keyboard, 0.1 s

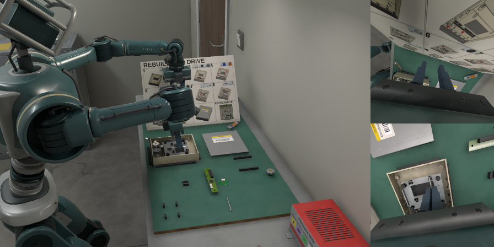R -44 695 1144, 14 99 2, 16 0 -99, 3. L -52 604 1397, 0 100 0, 97 0 24, 30. Base. Camera 762, -2 47 88, 100 3 0

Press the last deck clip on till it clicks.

R> f3 x3
